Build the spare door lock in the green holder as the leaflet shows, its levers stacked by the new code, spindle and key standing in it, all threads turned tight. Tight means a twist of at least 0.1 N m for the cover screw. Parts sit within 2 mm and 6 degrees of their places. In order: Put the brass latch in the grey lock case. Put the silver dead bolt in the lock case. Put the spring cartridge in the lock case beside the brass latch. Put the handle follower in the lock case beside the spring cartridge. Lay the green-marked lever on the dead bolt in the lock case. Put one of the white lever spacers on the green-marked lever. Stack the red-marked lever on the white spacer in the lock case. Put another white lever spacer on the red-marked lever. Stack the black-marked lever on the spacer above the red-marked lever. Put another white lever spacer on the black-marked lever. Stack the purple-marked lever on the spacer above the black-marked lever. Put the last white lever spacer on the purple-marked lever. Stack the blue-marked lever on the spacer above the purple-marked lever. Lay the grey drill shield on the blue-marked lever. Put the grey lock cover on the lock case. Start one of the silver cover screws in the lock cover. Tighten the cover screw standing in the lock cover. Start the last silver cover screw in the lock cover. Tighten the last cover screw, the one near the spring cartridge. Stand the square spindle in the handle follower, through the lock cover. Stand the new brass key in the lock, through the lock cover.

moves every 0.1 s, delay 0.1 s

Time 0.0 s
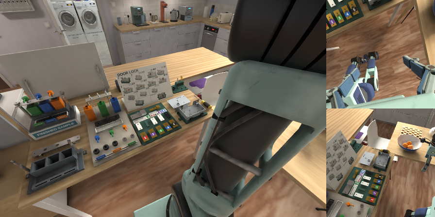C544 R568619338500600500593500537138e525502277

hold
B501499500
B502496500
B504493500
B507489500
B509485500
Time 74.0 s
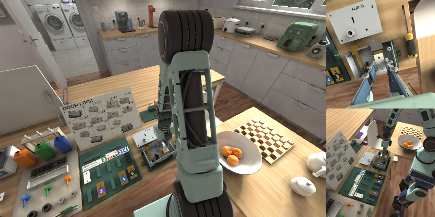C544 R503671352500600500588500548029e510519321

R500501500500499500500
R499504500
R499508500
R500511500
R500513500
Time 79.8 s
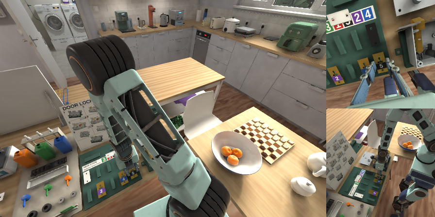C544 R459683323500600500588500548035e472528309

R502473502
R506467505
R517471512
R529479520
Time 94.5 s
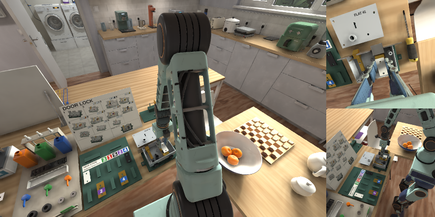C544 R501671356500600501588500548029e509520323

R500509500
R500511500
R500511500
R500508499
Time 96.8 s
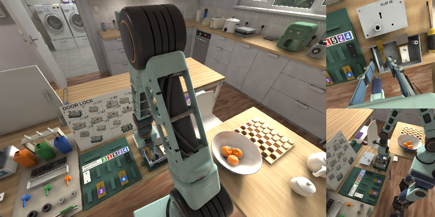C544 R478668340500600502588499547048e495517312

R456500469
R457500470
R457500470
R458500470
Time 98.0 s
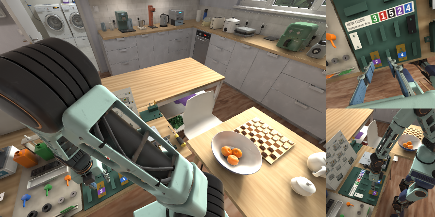C544 R425670303501600501588499547048e465523285

R493516496499500501500
R498512498
R500506500
R500502500
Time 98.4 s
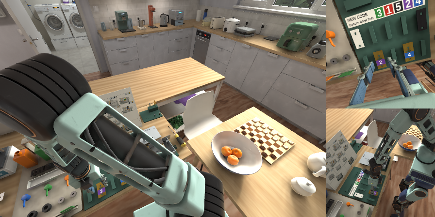C544 R423675301500600500588500547048e459528285

hold
hold
R500506500500500500496
R499512500
R499514500
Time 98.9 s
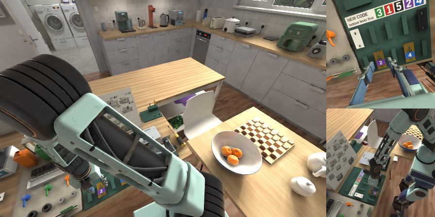C544 R422677302500600500588500547045e458529286

R499513500
R500510500
R500507500
hold
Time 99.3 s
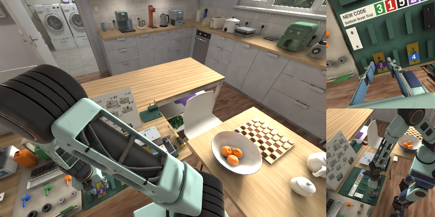C544 R422682302500600500588500547044e455533287

hold
R500500500500499500460
R500500500500499500460
R500500500500500500460
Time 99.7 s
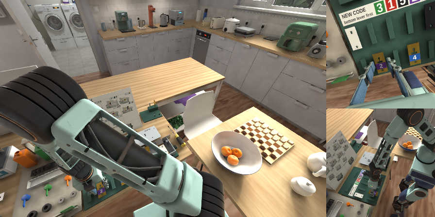C544 R422683302500600500588500548043e455533287

R500500500500500500463
hold
hold
hold
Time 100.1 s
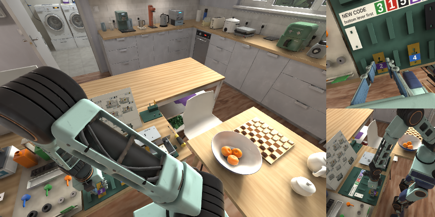C544 R422683302500600500588500548035e455533288

hold
R500492500
R501482500
R504471502
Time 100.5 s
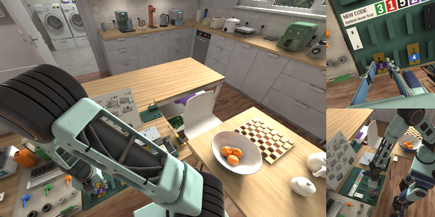C544 R422681302500600500588500548035e456532287

R508465506
R521470514
R534481522
R542492528
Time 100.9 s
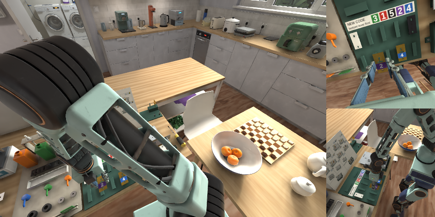C544 R429668306500600500588500548035e465523286

R545498530
R544500529
R544500529
R545500530
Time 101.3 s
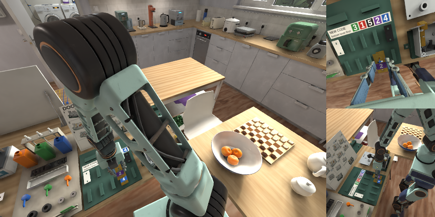C544 R448667318500600499588501548035e476518295

R545500529
R545499529501500500500
R545499529
R545500529
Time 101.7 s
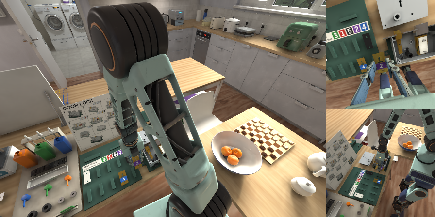C544 R468667331499600500588501548035e487516304

R545500530
R545500529
R542500527
R538500525
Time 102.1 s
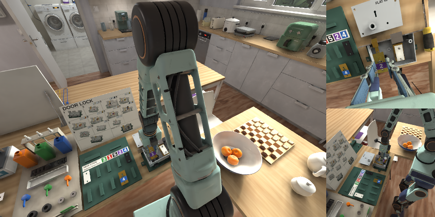C544 R488667343499600500588501548035e500516313

R533501522
R525505516
R517508512
R509509506
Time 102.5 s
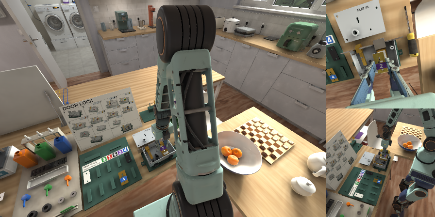C544 R501668352500600500588500548035e509517318

R503507502
R500504501
hold
R500500500
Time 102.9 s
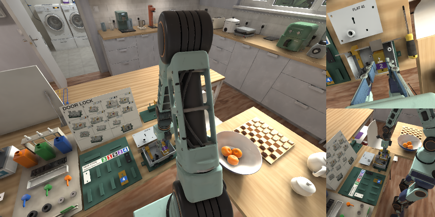C544 R502671353500600500588500548035e510520322

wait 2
R500501500
R500504500499500499500
R500509500
R499513500
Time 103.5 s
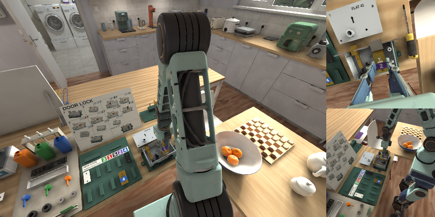C544 R502672353501600499588499548035e509520322

R500513499
R500509500
hold
hold
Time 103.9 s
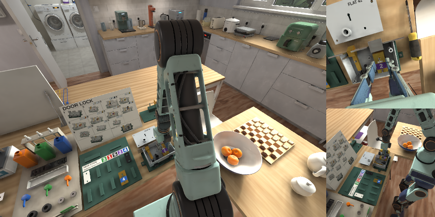C544 R502677353501600499588499548035e508524326

R500501500
hold
R500501500500500500510
R500501500500500500505
hold
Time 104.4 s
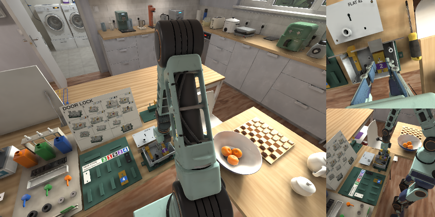C544 R502677353501600500588499548035e508524326

hold
R500498500
R500491500
R498483499
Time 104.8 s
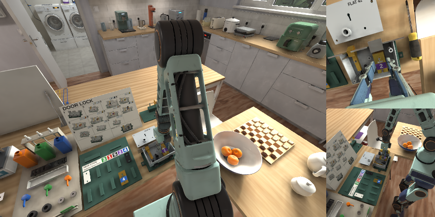C544 R502677353501600500588499548040e508524326

R487480495
R473481490
R460488486
R452496483
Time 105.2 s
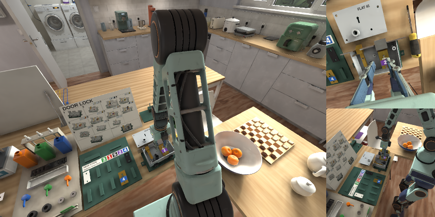C544 R496669350501600500588499548040e505518319

R450500482
R448501482
R449501482
R449500481
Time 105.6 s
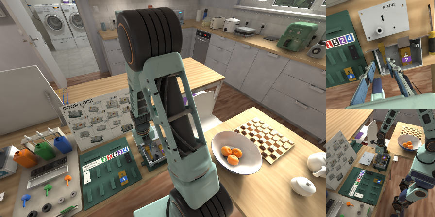C544 R475668343501600500588499548040e492518312

R450500481
R449500481
R448500482
R449500482
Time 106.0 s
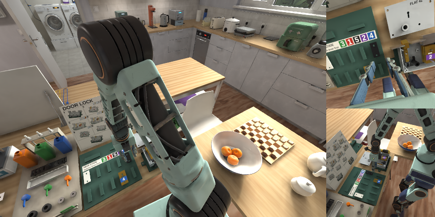C544 R453668335501600500588499548040e480521306

R451501482
R449500482
R449500482
R450500482
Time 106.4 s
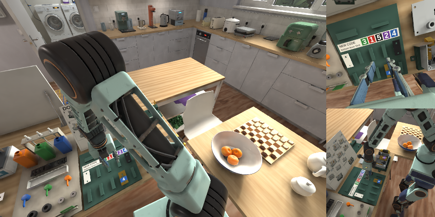C544 R430668327501600500588499548040e468525299

R451500482
R453501483500501501500
R459504486
R468507489
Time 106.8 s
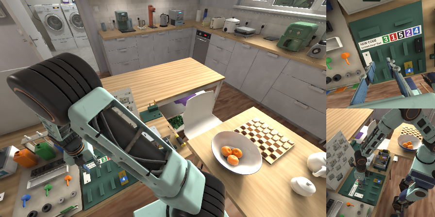C544 R409668320501600500588499548040e458532294

R478513492
R487517495
R494515498
R498509500
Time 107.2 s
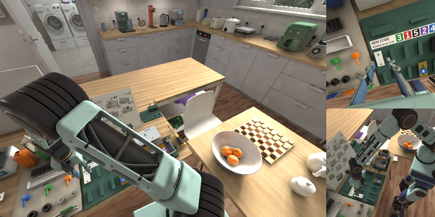C544 R398673316501600500588499547040e452539292

R501505500
hold
hold
hold
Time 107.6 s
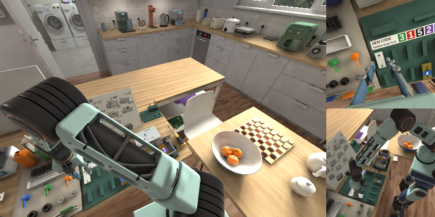C544 R398676316500600500588500547040e451541292

R500505500500500500497
R500511500
R500514500
R500513500
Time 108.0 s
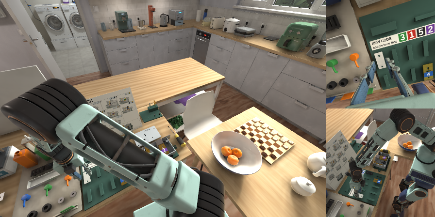C544 R398678316500600500588500547037e450542293

R500509500
R500506500
hold
R500501500
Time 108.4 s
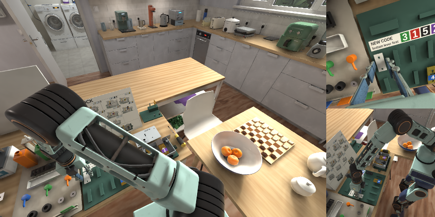C544 R398682316500600500588500548037e448545294

R500500500500499501463
hold
R500500500500500500500
hold
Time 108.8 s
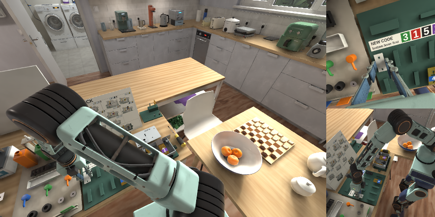C544 R398682316500600500588500548029e448545294

hold
hold
hold
hold
R500491500
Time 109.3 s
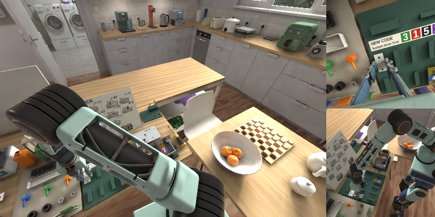C544 R398683316500600500588500548029e448545294

R501481501
R505470502
R512465504
R526472510
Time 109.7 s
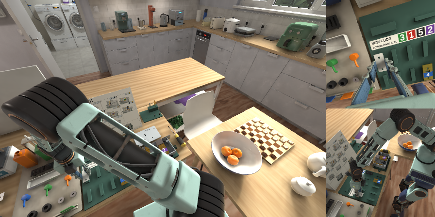C544 R399675316500600500588500548029e452539293

R541484515
R549494518
R551498518
R552500518
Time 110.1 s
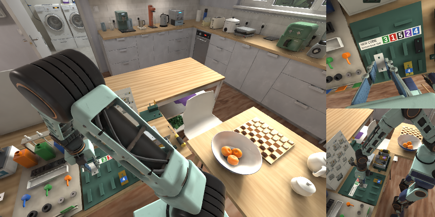C544 R414667322499600500588501548029e462529295

R551500518
R550500518
R552500519
R552500519
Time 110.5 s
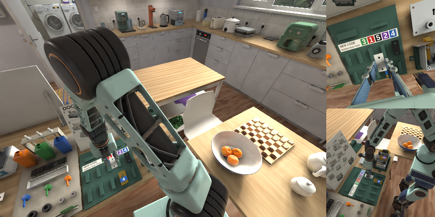C544 R437667330499600500588501548029e473522302

R552499518
R551500518
R552500519
R551500519
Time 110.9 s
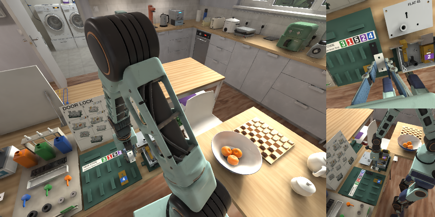C544 R460667338499600500588501548029e486519308

R552500519
R551500518
R550500517
R545500517501500500500
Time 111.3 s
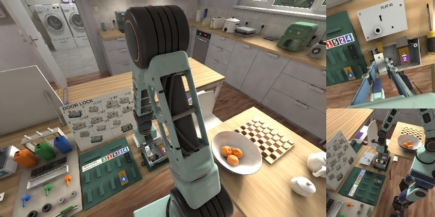C544 R482667345500600499588501548029e499517314

R539501515
R530504510
R521507507
R511509504
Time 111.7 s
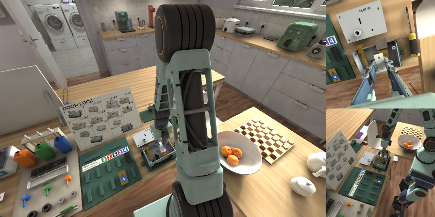C544 R500668351499600500588501548029e509517318

R504508502
R500504501
hold
hold
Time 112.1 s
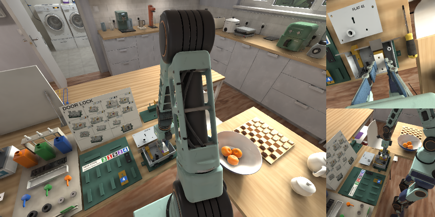C544 R503671352500600500588500548029e510519321

R500502500
R499504500500500499500
R499508500
R500510500
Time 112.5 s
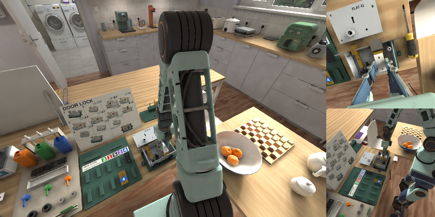C544 R502672352500600500588500548029e509520322

R500509500
R500507500
R500504500
hold
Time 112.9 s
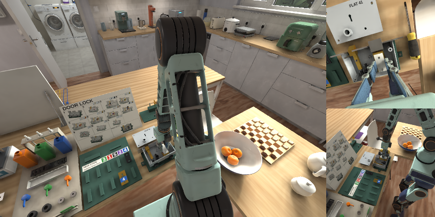C544 R503675352501600500588499548029e508523325

hold
R500500500499500500510
R500500500499500500505
hold
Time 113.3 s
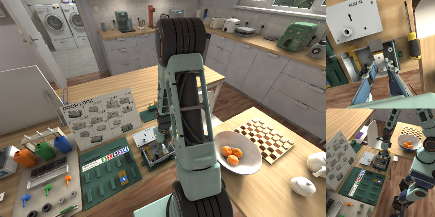C544 R503676352501600500588500548030e508523325

hold
hold
hold
R500496500
R500489500
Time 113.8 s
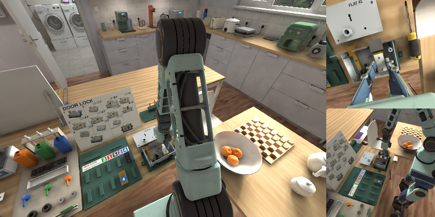C544 R503676352501600499588500548034e508523326

R494484495500500500514
R484482489
R473486482
R464493476
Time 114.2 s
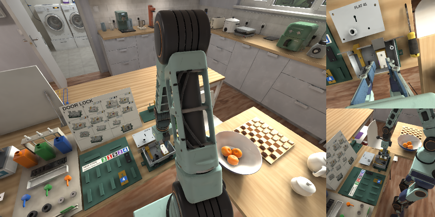C544 R499670350500600500588500548043e507518319

R460499473
R458500472
R459500472
R459500472
